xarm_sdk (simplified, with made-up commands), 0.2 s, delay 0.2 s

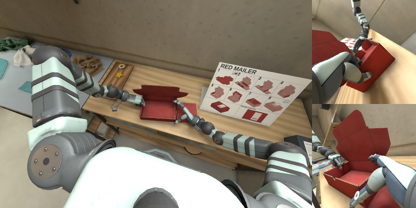R 400 4 842, -25 91 -33, 90 34 27, 81, tips 2 -20 97, 18 109 91, 3 109 91, -14 113 87. L 395 199 822, 11 -36 -93, -17 91 -37, 3, tips 13 -28 103, 14 -48 103, 5 -40 52, -8 -36 47. Base. Head 17 62. Camera 110 19 1462, 45 14 -88, 30 -95 0
right.set_servo_cartesian([399.5, 4.2, 841.8, 139.9, -64.8, 148.1])
right.set_gripper_position(850)
right.move_thumb(1.8, -20.2, 97.3)
right.move_index(17.9, 109.2, 90.6)
right.move_middle(3.2, 109.4, 91.5)
right.move_ring(-13.8, 112.7, 87.0)
left.set_servo_cartesian([395.0, 199.4, 822.3, -158.2, 2.1, -168.8])
left.set_gripper_position(31)
left.move_thumb(12.9, -28.2, 103.4)
left.move_index(14.0, -48.0, 103.2)
left.move_middle(5.3, -39.6, 52.4)
left.move_ring(-8.4, -36.2, 46.5)
base.move(0.0, 0.0, 0.0)
head.move(17.5, 61.8)

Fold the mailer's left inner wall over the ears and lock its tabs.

right.set_servo_cartesian([401.2, 4.6, 840.8, 140.4, -65.1, 147.6])
right.move_thumb(12.1, -29.4, 91.4)
right.move_index(16.9, 107.9, 91.7)
right.move_middle(3.2, 109.1, 92.6)
right.move_ring(-9.0, 105.4, 92.0)
left.set_servo_cartesian([393.4, 201.4, 817.6, -159.0, 1.0, -168.6])
left.set_gripper_position(24)
left.move_thumb(12.8, -27.3, 103.4)
left.move_index(14.0, -48.2, 102.4)
left.move_middle(5.3, -39.7, 53.5)
base.move(0.1, -0.1, 0.0)
